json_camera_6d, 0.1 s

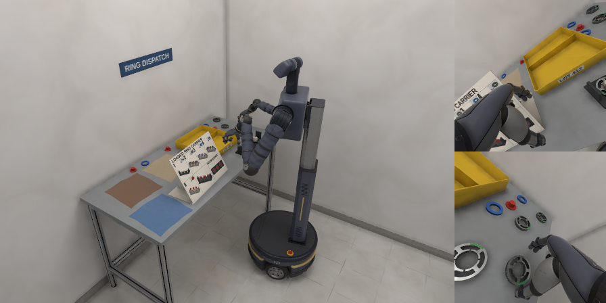R 146 -246 2730, 0 86 51, -85 -27 46, 84, tips 15 -3 125, 24 96 126, 7 96 125, -10 40 66, -22 39 60. L 34 -55 2164, 0 86 51, 89 24 -40, 82, tips 15 2 125, 23 -95 126, 6 -96 126, -10 -41 66, -22 -40 59. Base. Camera 1246, 0 -86 -51
{"right": {"position": [0.146, -0.246, 2.730], "rotation": [-0.532, 0.436, -0.726, -0.847, -0.269, 0.459], "gripper": 0.084, "thumb": [0.015, -0.003, 0.125], "index": [0.024, 0.096, 0.126], "middle": [0.007, 0.096, 0.125], "ring": [-0.010, 0.040, 0.066], "little": [-0.022, 0.039, 0.060]}, "left": {"position": [0.034, -0.055, 2.164], "rotation": [0.464, -0.455, 0.760, 0.886, 0.237, -0.399], "gripper": 0.082, "thumb": [0.015, 0.002, 0.125], "index": [0.023, -0.095, 0.126], "middle": [0.006, -0.096, 0.126], "ring": [-0.010, -0.041, 0.066], "little": [-0.022, -0.040, 0.059]}, "base": [0.000, 0.000, 0.000]}

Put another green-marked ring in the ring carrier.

{"right": {"position": [0.147, -0.236, 2.736], "rotation": [-0.532, 0.437, -0.726, -0.847, -0.269, 0.458], "gripper": 0.084, "thumb": [0.015, -0.003, 0.125], "index": [0.024, 0.096, 0.126], "middle": [0.007, 0.096, 0.125], "ring": [-0.010, 0.040, 0.065], "little": [-0.021, 0.039, 0.060]}, "left": {"position": [0.034, -0.055, 2.163], "rotation": [0.464, -0.455, 0.760, 0.886, 0.237, -0.399], "gripper": 0.082, "thumb": [0.015, 0.002, 0.125], "index": [0.023, -0.095, 0.126], "middle": [0.006, -0.096, 0.125], "ring": [-0.010, -0.041, 0.066], "little": [-0.021, -0.040, 0.060]}, "base": [0.000, 0.000, 0.000]}
